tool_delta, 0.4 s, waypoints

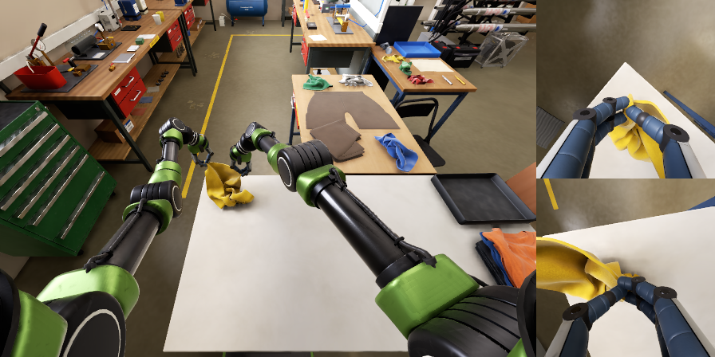R -117 719 600, -4 100 0, 100 4 -5, 0, tips 0 -6 143, 12 -2 143, -12 2 145. L -301 720 660, 0 100 0, 81 0 59, 0, tips 0 9 145, 12 -3 147, -12 -4 146. Base. Head 0 52. Camera 871, 0 79 62, 100 0 0

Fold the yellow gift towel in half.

R500499461t500525484i500483490m500478487 L500501460t500471482i500524485m500523487 B499500500 E499505
